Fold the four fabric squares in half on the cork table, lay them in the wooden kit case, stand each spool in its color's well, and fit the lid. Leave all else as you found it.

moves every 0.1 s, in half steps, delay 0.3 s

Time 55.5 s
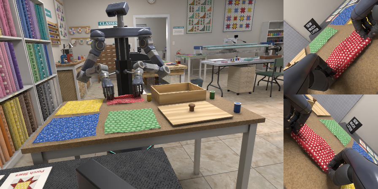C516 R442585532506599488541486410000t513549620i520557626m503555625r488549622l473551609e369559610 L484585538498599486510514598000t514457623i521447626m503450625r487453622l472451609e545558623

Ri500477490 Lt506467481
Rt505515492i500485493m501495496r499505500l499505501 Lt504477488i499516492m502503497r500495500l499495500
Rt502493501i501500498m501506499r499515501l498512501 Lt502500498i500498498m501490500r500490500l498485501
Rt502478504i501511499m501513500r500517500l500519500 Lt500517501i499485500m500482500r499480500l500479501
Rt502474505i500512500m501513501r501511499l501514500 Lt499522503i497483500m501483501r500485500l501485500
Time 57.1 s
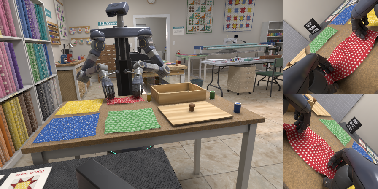C516 R442584532506599488541486410034t515522624i521571625m504571625r488573621l472574609e369559610 L485584539498599486510514598034t515478625i521428626m504428626r488428622l472426609e546558622

R502460496501500502500t500496500i500503500m500503500r500504500l500503500e499486462 L502458496503500500500t500503500i500498500m500498500r500498500l500497500
R502462490505500503500t500493500i500507500m500507500r500508500l501507500e500478448 L504462492507500499500t500508500i500492500m500492500r500492500l501494500
R507464486510500505500t500497500i500503500m500503500r500503500l501503500 L506464485512500498500t500503500i500498500m500498500r500498500l500498500
R510468481511502504500t500493500i500507500m500508500r500507500l501506500 L509468479513500500500t500508500i500492500m500492500r500492500l500492499
R512472477511500504500t500497500i500503500m500503500r500502500l500502500 L509472477512500498500t500503500i500497500m500497500r500497500l500497500
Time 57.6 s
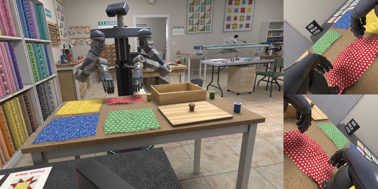C516 R442574531505599488541487410048t515515624i521578625m504578625r488579621l472581610e368556602 L485574538498599487510513599047t515484625i521422626m504422626r488421622l472419610e547555616

R510478478508500504500t500493500i500507500m500506500r500506500l500505499 L510478478510500499500t500507500i500493500m500493500r500493500l501495500
R511482482505500503500m500504500 L509482482507500499500
R508490491i500503500l500503499 L505490490
R502496499501500502500 L502496499l500498499
hold
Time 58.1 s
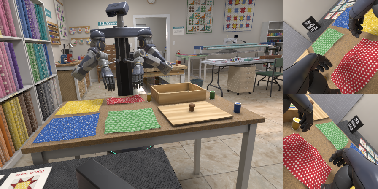C516 R445566525501600498541498409066t515507624i521588625m504587625r488588622l473590609e370548586 L487566532500600498510502599065t515493625i521413626m504413626r488412622l473411609e548547603

hold
hold
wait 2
R501500502
hold
hold
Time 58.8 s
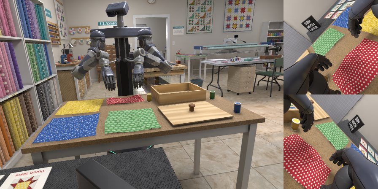C516 R445565524500600499541499409070t515504624i521589625m504589625r488589621l473592608e371546583 L488565531500600499510501599070t515495625i521411626m504411626r488410622l473409608e548546602

hold
B503500500
B512498501
B525496503
B537494504
B545493504
B548492504
